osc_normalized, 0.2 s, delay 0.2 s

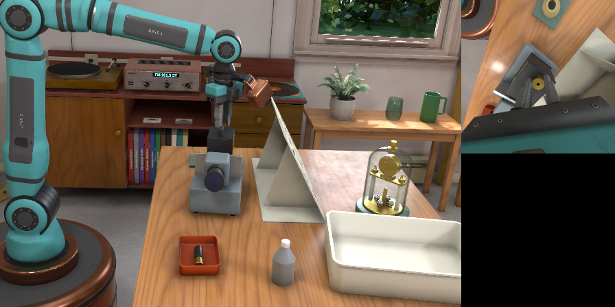R 609 191 199, 0 0 -100, 40 92 0, 23. Camera 1094 -1246 725, -28 88 -38, 95 32 5

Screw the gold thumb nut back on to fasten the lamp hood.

[-0.005, 0.007, -0.001, -0.011, -0.007, -0.668, 0.72]
